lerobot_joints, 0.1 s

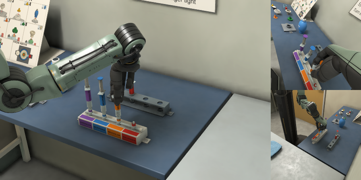R joints 55 14 94 29 -103 -59, 416 -319 135, -20 9 -98, 95 25 -17, 8, tips 20 42 148, 31 69 149, 8 71 150, -13 48 75. Torso joints 779. Base. Camera -733 -680 903, 82 21 -52, 22 -97 -5
{"j1.pos": 55.5, "j2.pos": 14.3, "j3.pos": 93.5, "j4.pos": 28.8, "j5.pos": -102.9, "j6.pos": -59.1, "grip.pos": 7, "thumb_x.pos": 19.6, "thumb_y.pos": 42.5, "thumb_z.pos": 148.2, "index_x.pos": 31.1, "index_y.pos": 69.3, "index_z.pos": 149.4, "middle_x.pos": 7.7, "middle_y.pos": 70.5, "middle_z.pos": 149.6, "ring_x.pos": -13.3, "ring_y.pos": 48.3, "ring_z.pos": 75.0, "t1.pos": 779.1, "forward.pos": 0.0, "left.pos": 0.0, "turn_left.pos": 0.0}

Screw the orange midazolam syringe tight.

{"j1.pos": 55.5, "j2.pos": 9.8, "j3.pos": 99.6, "j4.pos": 25.2, "j5.pos": -96.1, "j6.pos": -41.2, "grip.pos": 0, "thumb_x.pos": 21.6, "thumb_y.pos": 57.8, "thumb_z.pos": 143.0, "index_x.pos": 29.8, "index_y.pos": 62.4, "index_z.pos": 147.6, "middle_x.pos": 7.2, "middle_y.pos": 61.6, "middle_z.pos": 146.6, "ring_x.pos": -13.3, "ring_y.pos": 48.3, "ring_z.pos": 72.6, "t1.pos": 779.1, "forward.pos": 0.1, "left.pos": 0.0, "turn_left.pos": 0.0}
